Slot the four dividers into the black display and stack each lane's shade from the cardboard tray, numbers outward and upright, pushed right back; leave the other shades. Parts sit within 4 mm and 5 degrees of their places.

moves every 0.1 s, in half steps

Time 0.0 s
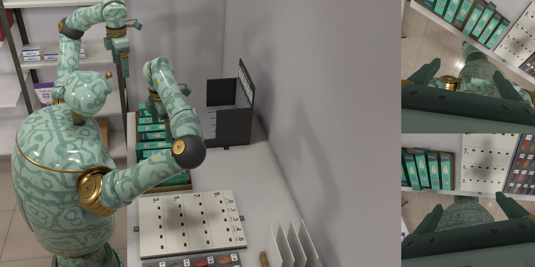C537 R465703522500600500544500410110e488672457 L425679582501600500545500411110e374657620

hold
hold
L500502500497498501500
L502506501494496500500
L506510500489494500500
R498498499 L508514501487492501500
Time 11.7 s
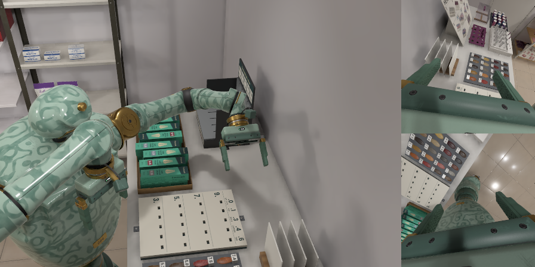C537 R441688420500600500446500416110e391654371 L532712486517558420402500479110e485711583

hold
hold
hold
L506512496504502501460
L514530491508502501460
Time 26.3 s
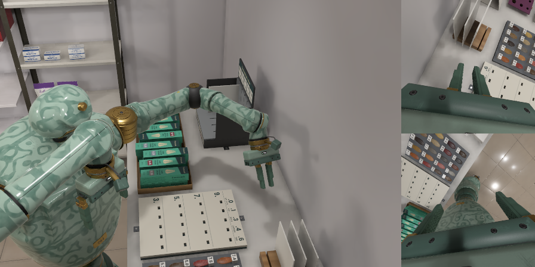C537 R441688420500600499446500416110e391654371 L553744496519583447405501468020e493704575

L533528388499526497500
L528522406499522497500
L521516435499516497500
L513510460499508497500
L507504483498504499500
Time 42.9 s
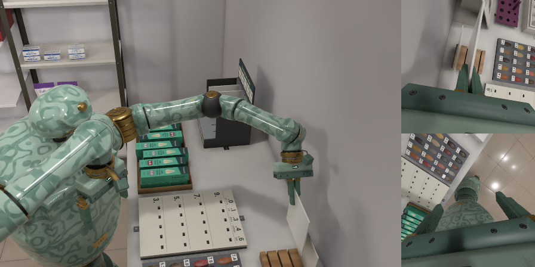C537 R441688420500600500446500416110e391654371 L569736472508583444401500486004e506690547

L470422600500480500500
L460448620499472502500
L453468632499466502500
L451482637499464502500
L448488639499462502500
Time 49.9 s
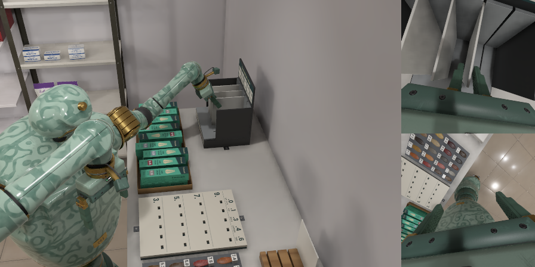C537 R441688420500600500446500416110e391654371 L515753641556582510516501401020e436742596

L452428490e468474516
L457426479500504500500e467468517
L471432465499508502500e476468517
L498448444499514502500
L524460421500520500500
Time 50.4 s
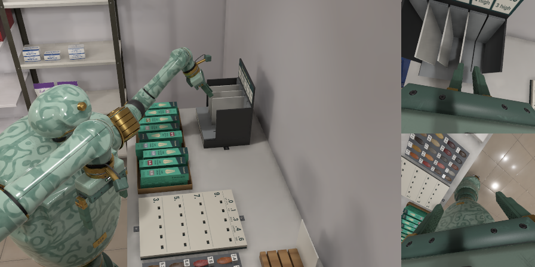C537 R441688420500600500446500416110e391654371 L507735633556582507510502401020e429735600

L546474398498524499500e514482508
L561486382497530501500e532486506
L567492378499532502500e543488504
L568492374500532500500e548484504
L567492372498534499500e555480502
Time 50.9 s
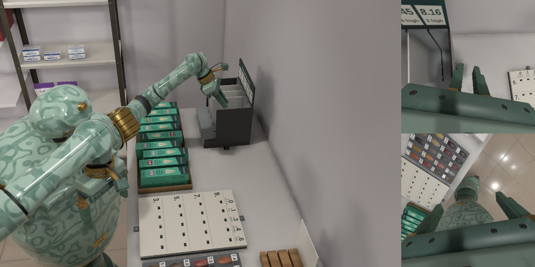C537 R441688420500600500446500416110e391654371 L522732606556583494487502401020e437730601

L565496371498534499500e563478499
L565498371498534499500e566476496
L563500372498534499500e569470493
L561502371500536500500e573462490
L561504371500536500500e575460484
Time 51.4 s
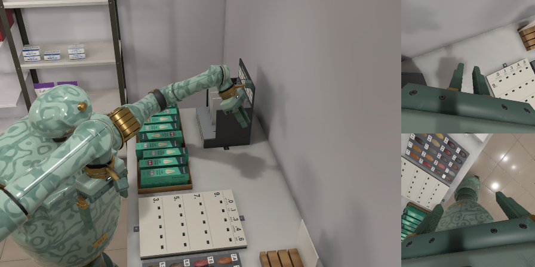C537 R441688420500600499446500416110e391654371 L542732567550583475454501411020e455722600

L559508371498536499500
L557510370499536497500
L554514373499536497500
L555514371499536497500
L554518373499536497500
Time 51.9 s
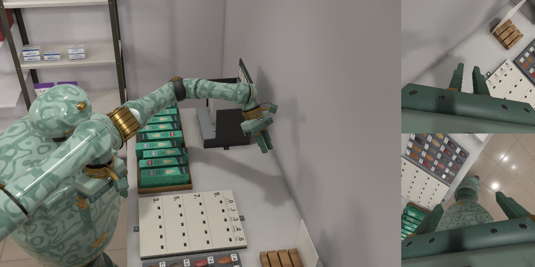C537 R441688420500600499446500416110e391654371 L558735532538583459426501432020e477703591

L551524370498538499500e586432422
L547528368498538499500e584452406
L546530370499538497500
L544532371499540497500
L541536374499540497500
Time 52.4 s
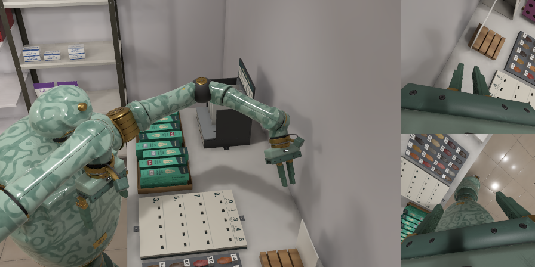C537 R441688420500600499446500416110e391654371 L571744497520583448407500464020e499691564

L534534386497534497500e552538378
L526530405497528497500e537552390
L516526437498520499500e521544414
L509518461500512500500e509530439
L504508480
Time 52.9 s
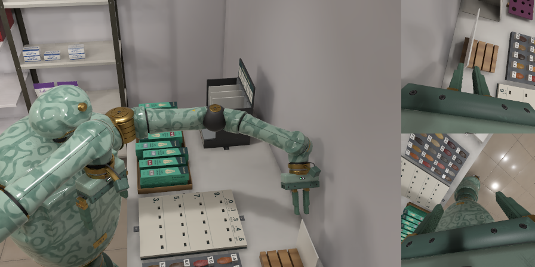C537 R441688420500600500446500416110e391654371 L578751476507583444401499487020e508701537

L500502494
L500498500
hold
hold
hold
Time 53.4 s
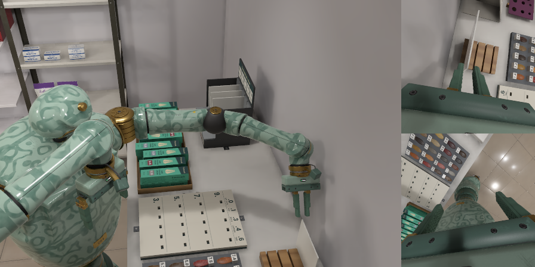C537 R441688420500600500446500416110e391654371 L578752475507583444401500487020e508702536

L502514490498502499500
L502532477e501528470
L504546467e500540457
L505552465
L502548468
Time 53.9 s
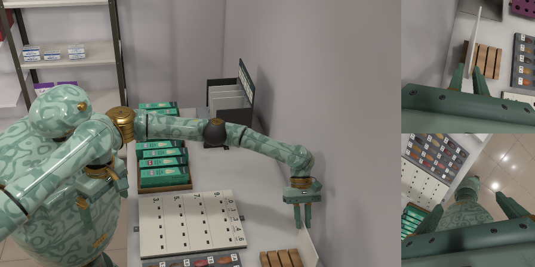C537 R441688420500600500446500416110e391654371 L579761469507582444401500488020e508709526

L501534477
L500518489
L501504496500500500480
hold
L499500497
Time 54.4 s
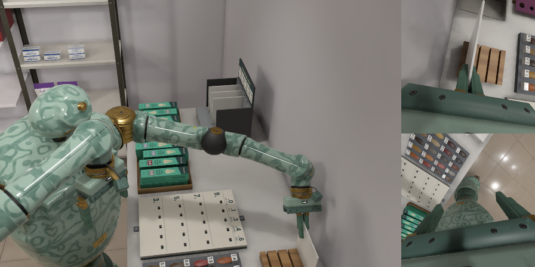C537 R441688420500600500446500416110e391654371 L579766465506582444401500488003e508711520

L500500500
hold
hold
hold
hold
L500482500
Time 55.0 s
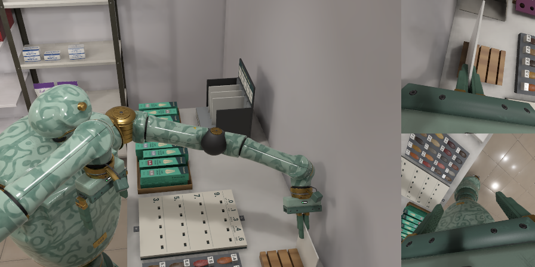C537 R441688420500600500446500416110e391654371 L579766465507582444401500488004e508711519

L499460502
L497434507
L494412515
L495394528500500500500
L492382542
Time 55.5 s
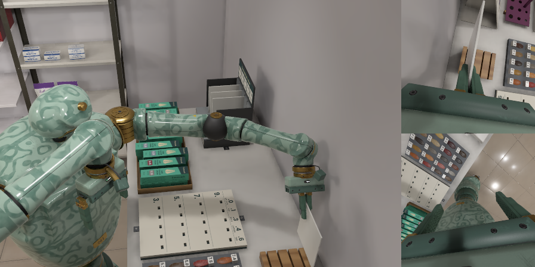C537 R441688420500600500446500416110e391654371 L579744470507583444401500487004e509703528

L486382557500496500500e495442569
L479394569500492500500e486448585
L469416591499482502500
L458442608499474502500
L448464622497468501500
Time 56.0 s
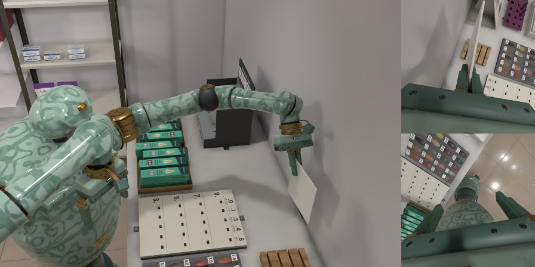C537 R441688420500600500446500416110e391654371 L572722490516583446404501473004e503692556

L442480626499464502500
L441486629499460502500
L442488628499462502500
L444490628499462502500
L443490630501462503500
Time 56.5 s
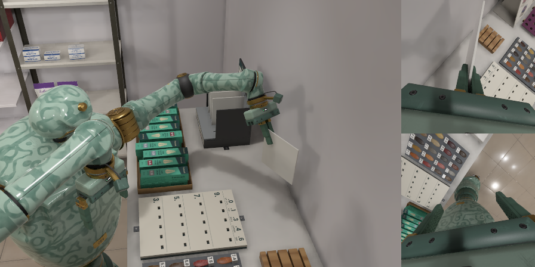C537 R441688420500600500446500416110e391654371 L555717528536582456422501437004e482698587

L440488631501462503500
L440488631499460502500
L442488632499460502500e415538542
L442488632499462502500e423538532
L439488633500462500500e423536526
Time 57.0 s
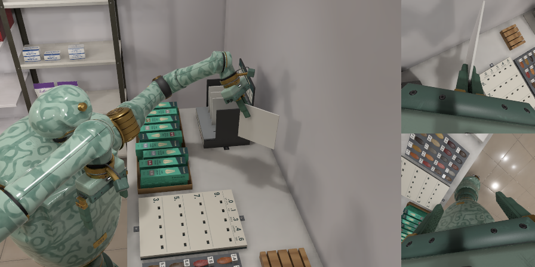C537 R441688420500600500446500416110e391654371 L540714561549582470447500415004e458708601

L440488631502460501500e427524521
L439488633501460503500e427520517
L439488633499460502500e433512512
L439488633500460500500e436508509
L439490633502460501500e444506506
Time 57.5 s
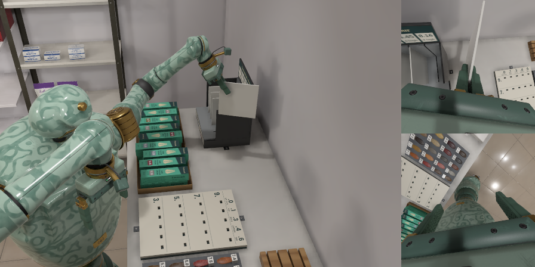C537 R441688420500600500446500416110e392654371 L521711601556582493486501401004e439714605

L442490628502462501500e455500504
L445494618500464500500e461502502
L458512597500470500500e471516497
L472534573500478500500
L487560544503486499500
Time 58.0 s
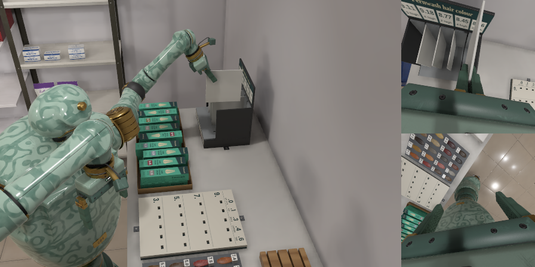C537 R441688420500600500446500416110e391654371 L510715627556582508514501401004e429717605

L499584525e488568482
L506598513501498498500e494578476
L509604505499498497500e494576472
L508598501e495572468
L508588501501500498500e497562469
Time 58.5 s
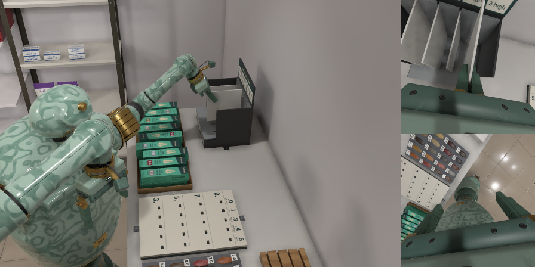C537 R441688420500600500446500416110e391654371 L511740629557581510516501401004e427737598

L506566502e497544475
L502542501501500498500e498530482
L500518500
hold
hold
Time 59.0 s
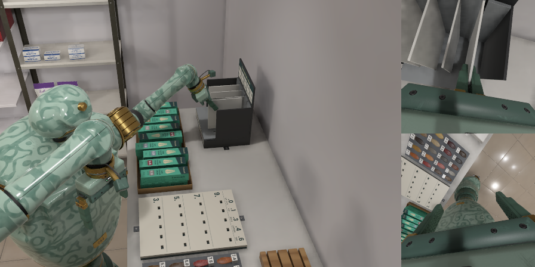C537 R441688420500600500446500416110e391654371 L512751629558581510515501401004e427744594

L507502498
L516506498
L518506498501500498500
L516504498
L511502498
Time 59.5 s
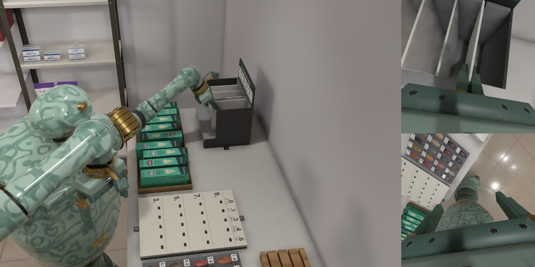C537 R441688420500600500446500416110e391654371 L516753629558581510515501401004e429744594

L509498499
L505498498
L503498497
L502498494
L503498493
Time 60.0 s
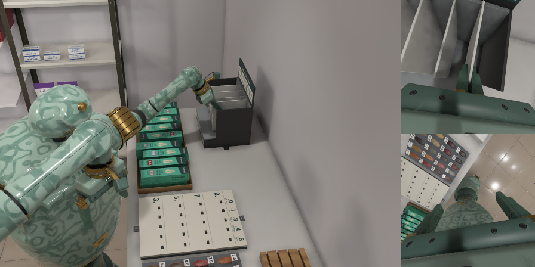C537 R441688420500600500446500416110e391654371 L517753628558581510516502401004e430744595

hold
L504498495
L507500498
L510504502500502500500
L507506503499502502500
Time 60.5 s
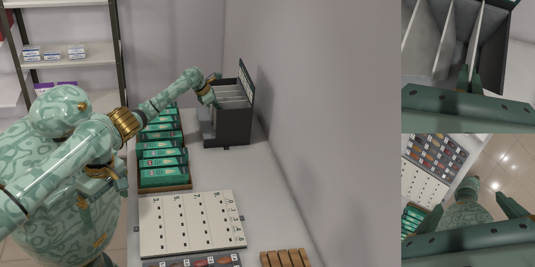C537 R441688420500600500446500416110e391654371 L519753628558581510515501401004e431744595

L506506502e511502498
L502506501e508506497
L502504501500500500500e503506497
L500504504
L500502506
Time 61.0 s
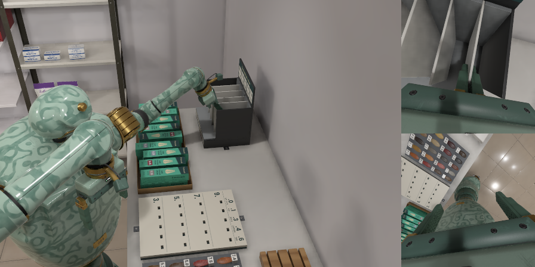C537 R441688420500600500446500416110e391654371 L519755628557582509515501401004e433744595

L498504510
L498502510
L500502504
L501504498
L501510498
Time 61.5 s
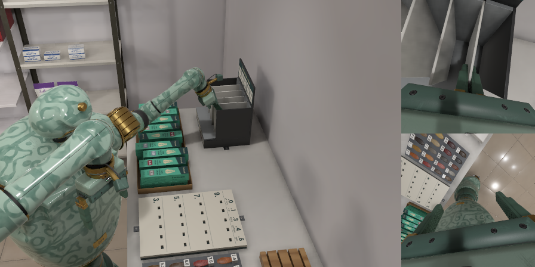C537 R441688420500600500446500416110e391654371 L519756628557582509515501401004e432744594

L500510500
L499504502
L499504502500500500500
hold
hold
L499504502500500500516
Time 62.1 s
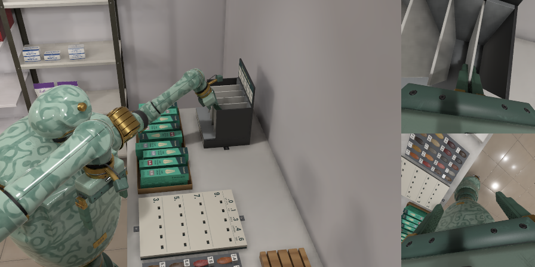C537 R441688420500600500446500416110e391654371 L519756628557582509515501401004e432745594

hold
hold
hold
L496496499
L488484498
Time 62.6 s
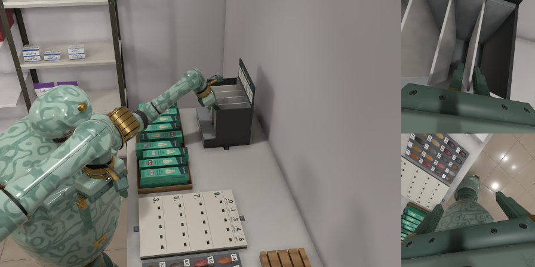C537 R441688420500600500446500416110e391654371 L519756628557582509515501401020e432745594

L477468498e487490506
L464446494e479480511
L450428496500500500540e467468517
L442424512499500502540e466458521
L437426529499500502540e470452523
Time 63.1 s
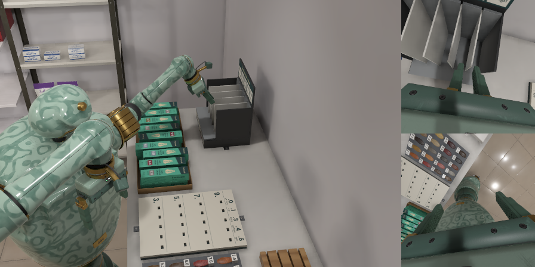C537 R441688420500600500446500416110e391654371 L506739630556582510516501401020e425738598

L441432541499502502540e471454519
L447440544500502500540e481458516
L461454534500500500540
L474472522500500500540
L487486510500500500540
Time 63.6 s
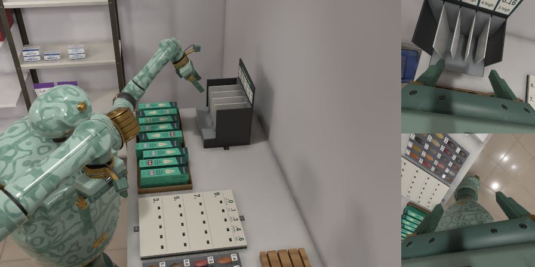C537 R441688420500600500446500416110e391654371 L495727638556582509515501401101e420728601

L496496505500498500513
hold
L500500500500500500500
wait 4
L501500498
hold
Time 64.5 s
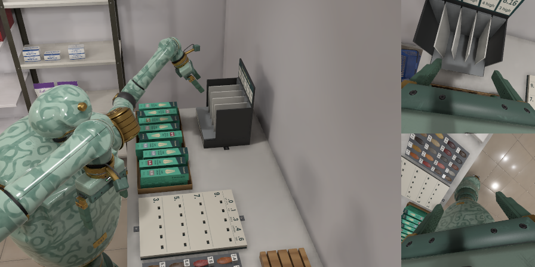C537 R441688420500600500446500416110e391654371 L495727638556582510515501401105e419727602

L500500500
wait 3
L501498496
L505498493 B499501501
L508500490500502500500 B498501503
L511500489 B498501505
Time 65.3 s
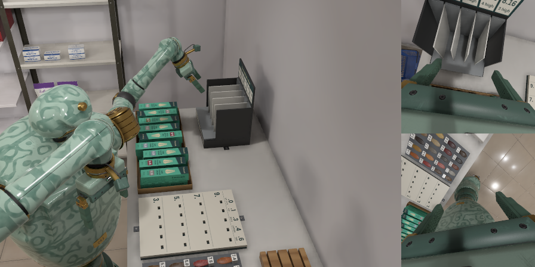C537 R441688420500600500446500416110e392654371 L496726638556582510515501401105e419727602

L515500484500502500500 B498502506
L519500479500504500500e514502501 B497503507
L521500478500504500500 B496503508
L523498475500504500500 B495503510
L524498471500504500500 B495504511
